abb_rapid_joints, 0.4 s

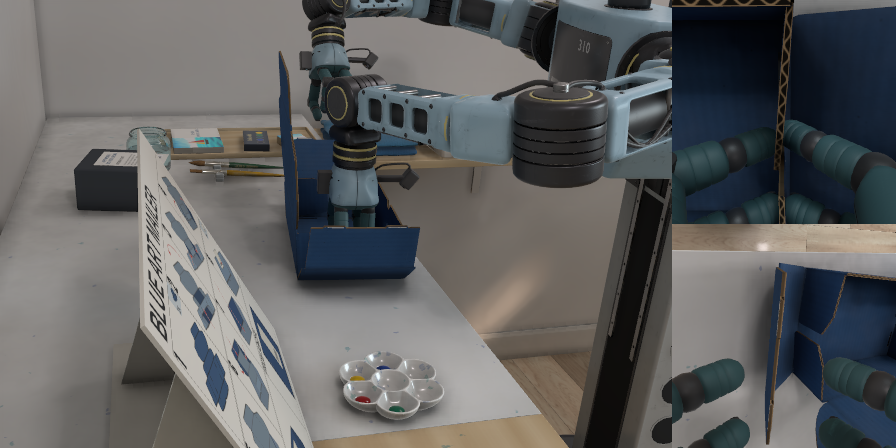R joints 102 64 -99 102 -60 75 117, 468 -198 147, -3 49 -87, -13 86 49, 37, tips 19 -27 111, 19 27 111, -19 27 111, -19 -27 111. L joints 85 39 -92 100 -94 86 151, 474 138 40, 0 0 -100, -1 100 0, 0, tips 19 4 130, 19 -10 119, -19 -7 112, -19 6 111. Torso joints 638. Base. Camera 623 1107 486, -12 -92 -38, -99 11 5
T_ROB_R: MoveAbsJ [101.9,63.6,-98.5,101.8,-59.8,74.9,117.0], vmax, fine, tool0;
T_ROB_R: g_MoveTo 37.2;
T_ROB_R: Set_thumb [18.5,-26.7,111.0];
T_ROB_R: Set_index [18.6,26.7,111.0];
T_ROB_R: Set_middle [-18.6,26.6,111.3];
T_ROB_R: Set_ring [-18.6,-26.6,111.4];
T_ROB_L: MoveAbsJ [85.4,39.5,-92.1,100.0,-94.5,85.8,151.2], vmax, fine, tool0;
T_ROB_L: g_MoveTo 0.0;
T_ROB_L: Set_thumb [18.6,3.6,129.6];
T_ROB_L: Set_index [18.6,-9.8,119.0];
T_ROB_L: Set_middle [-18.6,-7.1,112.2];
T_ROB_L: Set_ring [-18.6,6.3,111.4];
Set_torso [638.1];
Set_base [0.0,0.0,0.0];

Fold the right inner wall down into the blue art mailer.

T_ROB_R: MoveAbsJ [85.0,71.1,-97.6,92.2,-39.3,65.5,93.2], vmax, fine, tool0;
T_ROB_R: Set_thumb [18.5,-27.2,111.0];
T_ROB_R: Set_index [18.6,26.5,111.4];
T_ROB_R: Set_middle [-18.6,26.9,111.4];
T_ROB_R: Set_ring [-18.6,-27.3,110.9];
T_ROB_L: MoveAbsJ [85.2,39.4,-92.2,99.6,-94.4,85.6,151.0], vmax, fine, tool0;
T_ROB_L: Set_thumb [18.6,-11.4,121.1];
T_ROB_L: Set_index [18.6,-2.0,116.4];
T_ROB_L: Set_middle [-18.6,2.5,105.6];
T_ROB_L: Set_ring [-18.6,-3.8,104.1];
